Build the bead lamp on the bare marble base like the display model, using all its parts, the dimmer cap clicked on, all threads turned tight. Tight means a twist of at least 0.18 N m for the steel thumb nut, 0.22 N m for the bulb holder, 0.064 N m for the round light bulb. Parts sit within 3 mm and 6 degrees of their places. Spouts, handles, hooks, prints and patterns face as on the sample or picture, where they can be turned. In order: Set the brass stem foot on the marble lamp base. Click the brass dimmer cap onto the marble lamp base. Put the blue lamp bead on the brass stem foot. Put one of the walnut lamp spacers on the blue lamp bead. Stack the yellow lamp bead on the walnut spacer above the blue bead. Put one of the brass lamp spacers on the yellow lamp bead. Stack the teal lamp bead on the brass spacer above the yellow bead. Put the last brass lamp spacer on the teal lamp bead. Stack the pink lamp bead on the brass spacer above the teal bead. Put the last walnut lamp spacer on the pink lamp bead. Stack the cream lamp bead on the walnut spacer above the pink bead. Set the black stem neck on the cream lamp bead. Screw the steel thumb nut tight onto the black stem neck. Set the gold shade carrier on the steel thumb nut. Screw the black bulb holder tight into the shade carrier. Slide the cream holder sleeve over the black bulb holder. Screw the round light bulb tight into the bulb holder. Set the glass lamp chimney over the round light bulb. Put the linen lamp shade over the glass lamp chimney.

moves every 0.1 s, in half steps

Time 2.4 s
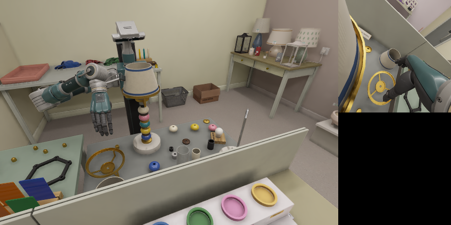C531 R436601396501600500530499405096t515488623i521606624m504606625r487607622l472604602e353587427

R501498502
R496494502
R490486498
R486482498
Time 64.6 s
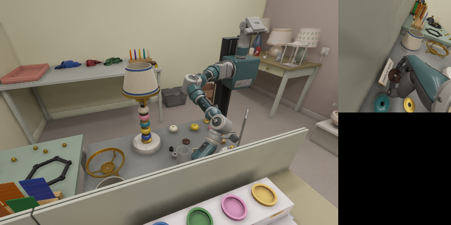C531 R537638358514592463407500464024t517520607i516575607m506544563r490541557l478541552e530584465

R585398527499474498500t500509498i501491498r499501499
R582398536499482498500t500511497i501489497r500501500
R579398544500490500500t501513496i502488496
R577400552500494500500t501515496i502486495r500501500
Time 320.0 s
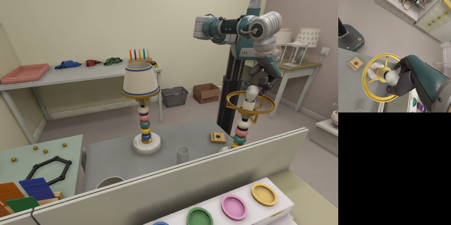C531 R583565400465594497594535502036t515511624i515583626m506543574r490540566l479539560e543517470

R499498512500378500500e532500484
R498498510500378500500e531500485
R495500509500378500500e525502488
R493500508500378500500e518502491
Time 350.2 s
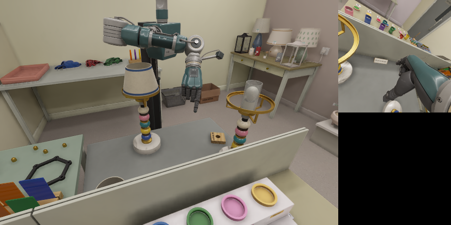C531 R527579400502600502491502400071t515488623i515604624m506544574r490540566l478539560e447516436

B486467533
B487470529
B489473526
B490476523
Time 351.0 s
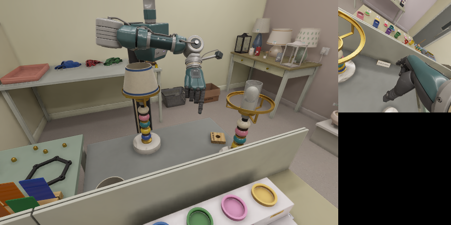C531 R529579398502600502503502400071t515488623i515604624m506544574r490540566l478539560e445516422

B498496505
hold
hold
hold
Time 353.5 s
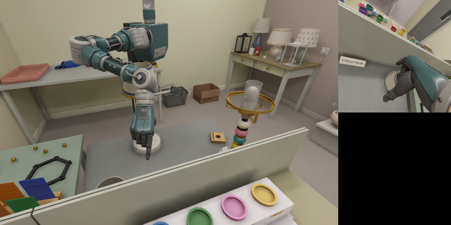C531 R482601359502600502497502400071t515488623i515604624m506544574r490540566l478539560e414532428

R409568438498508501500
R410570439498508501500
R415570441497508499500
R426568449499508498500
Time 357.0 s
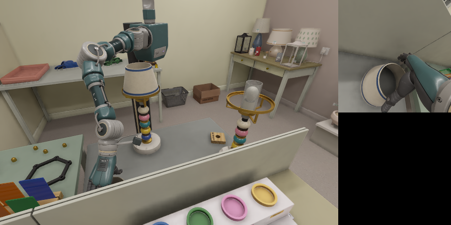C531 R450636339501600501487501401096t515468611i521623613m504624613r488622612l471618591e422539425

R499520507t500509507i500488508m500489508r500490507l500494506
Rt500511507i500487508m500487508r500488508l500491508
Rt500509505i500487507m500488507r500488506l500490508
Rt500497499i500494503m500489505r500494503l501490507
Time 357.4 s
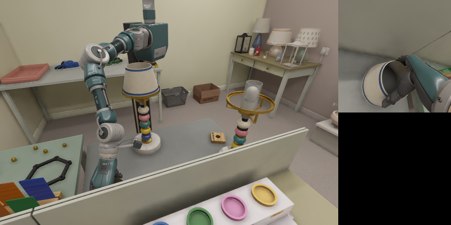C531 R450639340501600501487501401096t515477617i521611621m504613621r488611620l471611598e424540424

R500498504t500495497i500500499m500501500l501495503
Rt500501499i500500499
Rt500507502i500498500m500501498
Rt500512505i500493503m500496501r500497500l499501500
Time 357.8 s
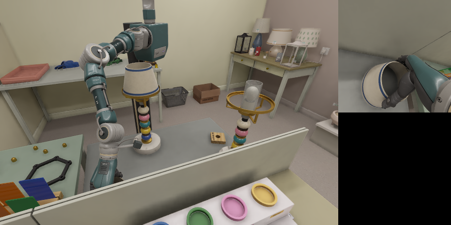C531 R450639340501600501487501401096t515477616i521608622m504612622r488607621l473602604e424540424

hold
Rt500506503r500498501
Rm500496501r500495502
R503488505t498504501i500493502
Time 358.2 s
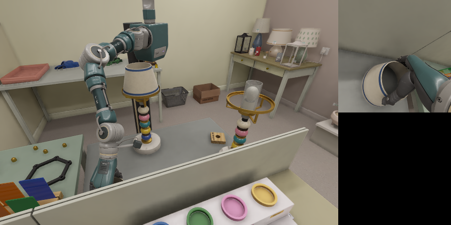C531 R450639340502600501487501401096t517481619i521607623m504610623r488607621l472603603e424540424

R508474507r500497501
R520456513t497505501i500493503m500496501l500499501
R534444519500498500500
R550432525500496500500t499506502i499493503m500496501
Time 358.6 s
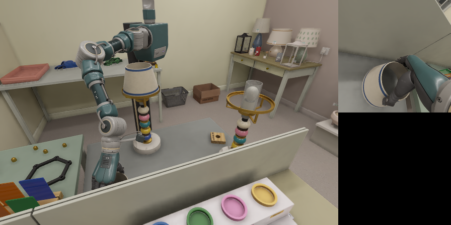C531 R454632341501600501487501401096t515481619i522607624m504608624r488606622l472602604e420537426

R561426530500496500500
R570422533500496500500
R573422535500494500500
R576422536
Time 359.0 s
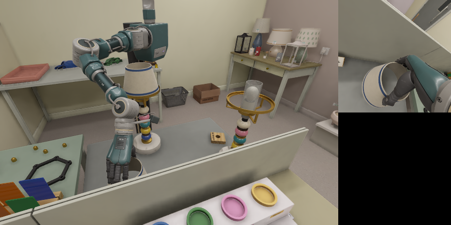C531 R466618346501600501490501401096t515481619i521606624m504607624r488605622l472601604e415534428

R578422535500496500500
R579422535502494499500
R578424535502494499500
R578424535500496500500
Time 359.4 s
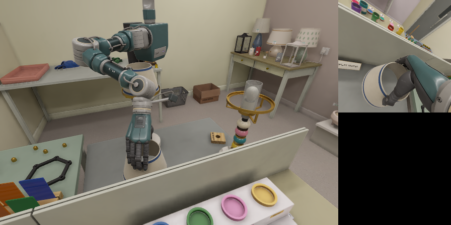C531 R484600354502600501494501400096t515481619i521606624m504607624r488605622l472601604e418533426

R578422535500496500500
R578422535500494500500
R576422536e543480488
R576422536500496500500e545476487
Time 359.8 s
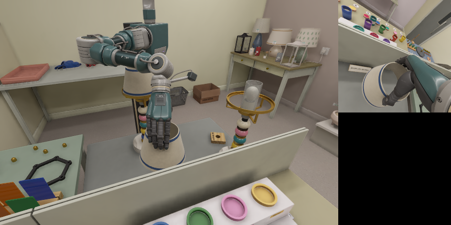C531 R500585361501600501497501400096t515481619i521606624m504607624r488605622l472601604e425530424

R575420535500496500500e554472487
R573420535
R572416534500496500500
R570414535
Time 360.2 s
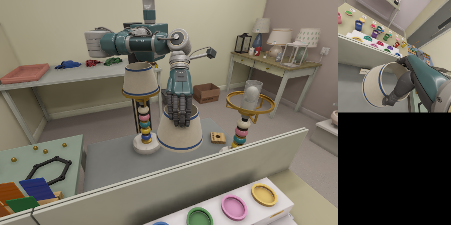C531 R515568368501600501500501400096t515481619i521606624m504607624r488605622l472601604e436524422

R570414533
R568414534500498500500
R568414534
R568414534500498500500
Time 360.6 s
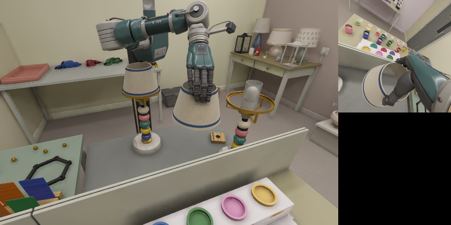C531 R530550374501600501501501400096t515481619i521606624m504607624r488605622l472601604e449517421

R569416535500498500500e572456511
R575420539500496500500e579454517
R578428542e582458522
R585440545498496501500e585468527
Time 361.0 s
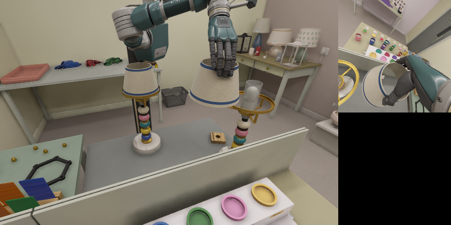C531 R545534381501600502503502400096t515481619i521606624m504607624r488605622l472601604e465508425

R590448547497494499500e587470533
R594460550499492498500e590474538
R596468551500492500500
R594480550500492500500
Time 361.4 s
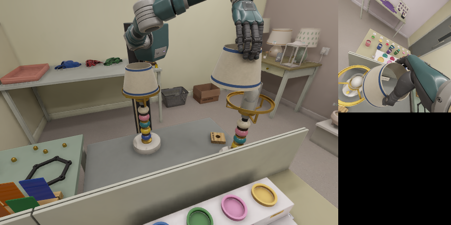C531 R564526390501600502508502400096t515481619i521606624m504607624r488605622l472601604e484502433

R592492551500492500500
R577506543497492499500
R561520534497494499500
R537540522499496498500
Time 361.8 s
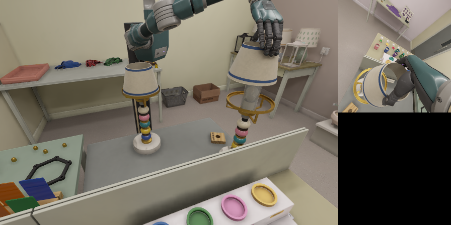C531 R581527399501600501513501401096t515481619i521606624m504607624r488605622l472601604e499503441

R518560514
R503570505t500505501i499492502e493530481
R497570504e493528481
R498556505e496524487
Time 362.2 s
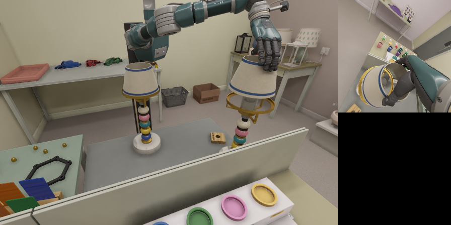C531 R584538400501600501514501401096t515481619i521605624m504606624r488604622l472601604e498508439

R498544505
R500522504t500507502i500495501
hold
hold
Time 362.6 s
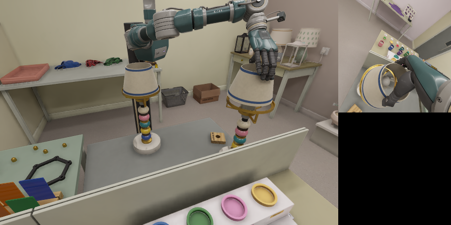C531 R584546400501600501514501401096t515480618i521604625m504605625r488604622l472601604e497511437

R497498504
hold
R499500503
R500504500
R500506500496500497500
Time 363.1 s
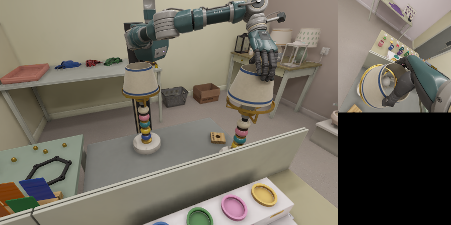C531 R584547399501600501514501401096t515480618i521604625m504605625r488604622l472601604e498511437

R502508499
R502508499497500495500
R501508502498500496500
R499506503
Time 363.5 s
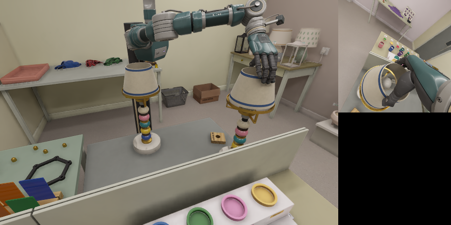C531 R585549399504600499514499401096t515480618i521604625m504605625r488604622l472601604e496512436

R497508504
R497510504
R499510503
R499510503
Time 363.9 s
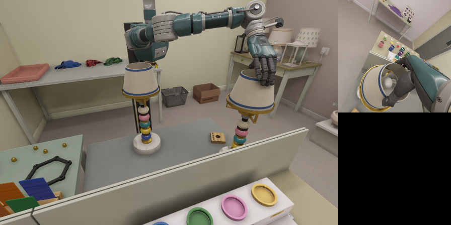C531 R585551398504600499514499401096t515480618i521604625m504605625r488604622l472601604e496514435

hold
R498502505
Rt500508503
hold
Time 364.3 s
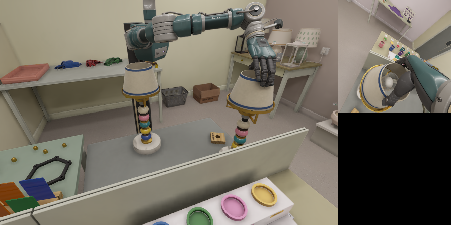C531 R585552399504600499514499401096t516480619i521604625m504605625r488604622l472601604e496514435

R499498503
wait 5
Rt499507502
R499500503t498503501i500498501l500501500
Rt500499500i500501500
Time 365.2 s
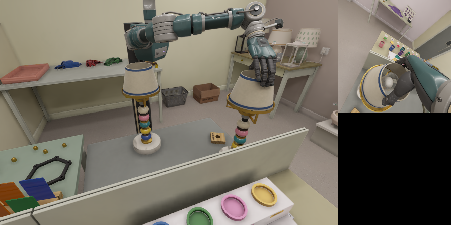C531 R585552399504600500514499401096t515480619i521605625m504605625r488604622l472601604e496514435

Rt500499499m500501500r500501500
Rt501498499i500502499m500502500r500502499l500501499
Rt500498498i500502499m500503500r500503499l500502499
Rt500497498i500504498m500504499r500504498l500503499
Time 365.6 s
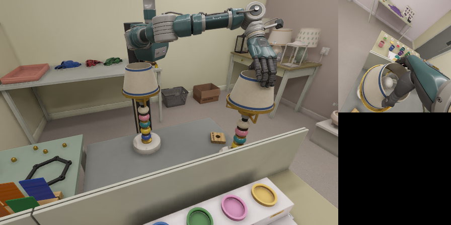C531 R585552398504600499514499401096t516477618i521606624m504607624r488606622l472602603e496514435

Rt499494496i500512493m500512493r500509495l500512492
Rt499491494i500513491m500512492r500513492l500515488
Rt500495496m500511493
Rt500499498r500508495l500507494
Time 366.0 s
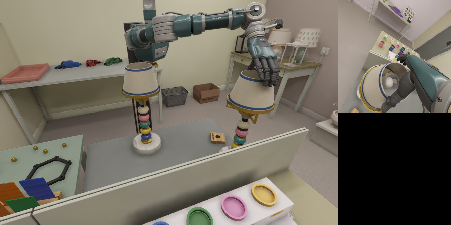C531 R585552398504600499514499401096t515469612i521619616m504620617r488618615l472616594e496514435

Rt500503502i500502499m500502499
Rt500502502
hold
Rt500501500
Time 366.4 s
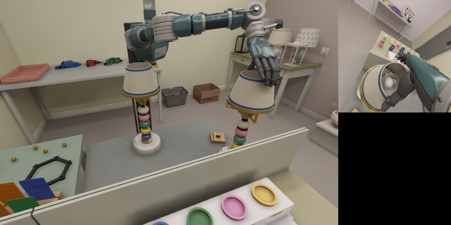C531 R585552398504600499514499401096t515472614i521621615m504622616r488621613l472618591e496514435

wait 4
R497498504
hold
hold
R499498503
R499496503
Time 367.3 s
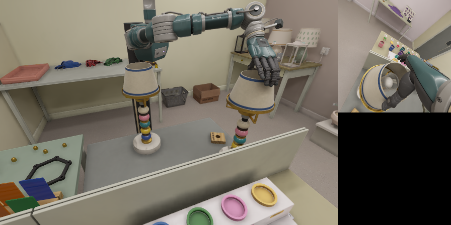C531 R585552398504600499514499401096t515473614i521621615m504622616r488622612l472618591e496514435

R499482503
R497464504
R496444506
R492436511
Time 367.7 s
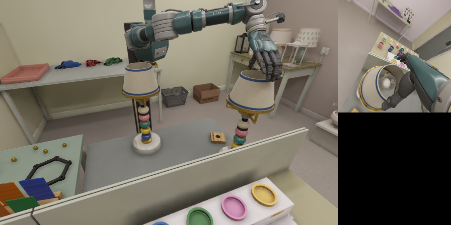C531 R584546398504600499514499401096t515473614i521621615m504622616r488622612l472618591e497511436

R477440527498500501500
R457456544
R436466560e440478474
R424472568
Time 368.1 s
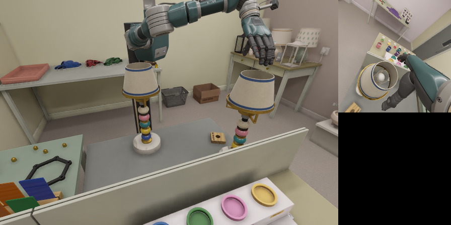C531 R577536406504600498514498401096t515473614i521621615m504622616r488622612l472618591e489506434

R428476567
R441480558
R459486544
R472490529
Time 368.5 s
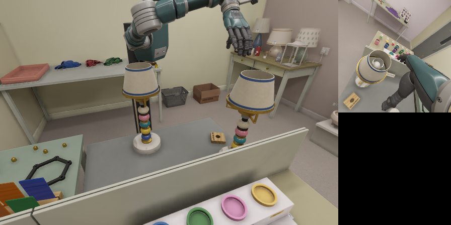C531 R564532417504600498514498401096t515473614i521621615m504622616r488622612l472618591e479504430

R484494517
hold
hold
hold
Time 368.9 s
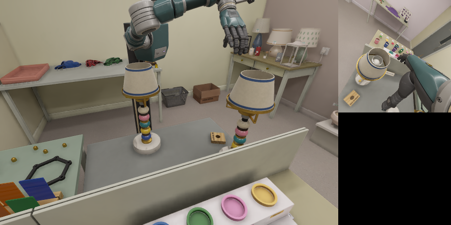C531 R562531419504600499514498401096t515473614i521621615m504622616r488622612l472618591e478504429

hold
hold
hold
hold
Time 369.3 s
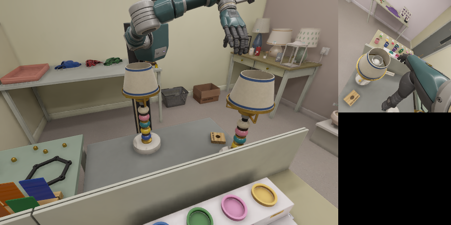C531 R562531419504600499514498401096t515473614i521621615m504622616r488622612l472618591e478504429

hold
hold
hold
hold
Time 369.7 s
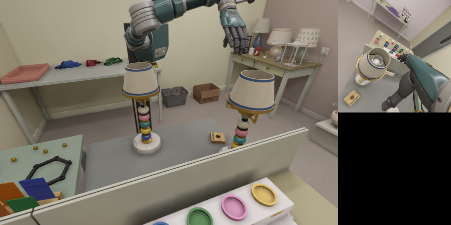C531 R562531419504600499514498401096t515473614i521621615m504622616r488622612l472618591e478504429

done
